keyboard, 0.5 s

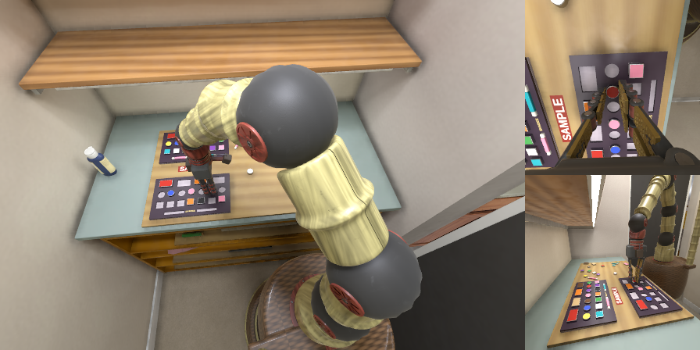R -186 730 423, 0 100 0, 10 0 -99, 23. Camera 776, 0 84 55, 100 0 0

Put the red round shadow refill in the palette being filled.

> f2 s1 z15
